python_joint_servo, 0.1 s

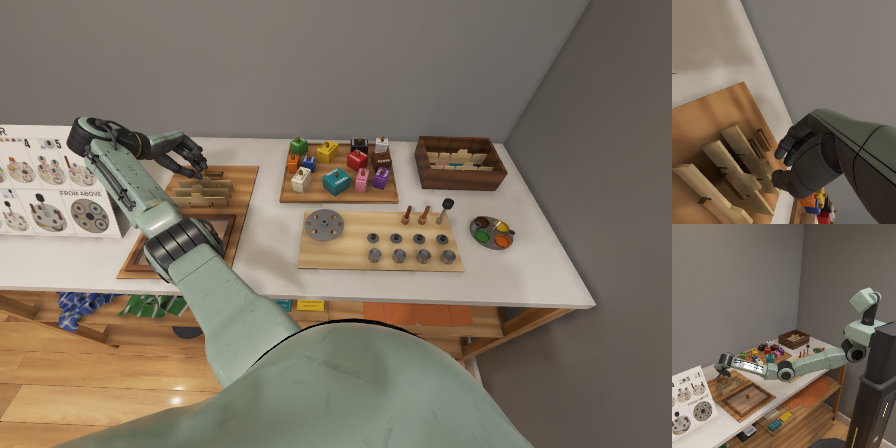R joints -58 64 44 -46 -92 24, 615 547 93, 16 -48 -86, 96 26 4, 16, tips 19 39 148, 30 74 150, 8 73 150, -13 48 80. Torso joints 471. Base. Head 11 53. Camera 103 16 623, 59 12 -80, 20 -98 0
arm.servo_j([-1.008, 1.123, 0.773, -0.804, -1.601, 0.417])
arm.gripper.move(0.016)
arm.move_thumb(0.019, 0.039, 0.148)
arm.move_index(0.030, 0.074, 0.150)
arm.move_middle(0.008, 0.073, 0.150)
arm.move_ring(-0.013, 0.048, 0.080)
torso.move(0.471)
base.move(0.000, 0.000, 0.000)
head.move(0.199, 0.921)

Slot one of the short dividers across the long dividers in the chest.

arm.servo_j([-1.006, 1.104, 0.785, -0.798, -1.590, 0.423])
arm.move_thumb(0.019, 0.038, 0.148)
arm.move_middle(0.008, 0.074, 0.149)
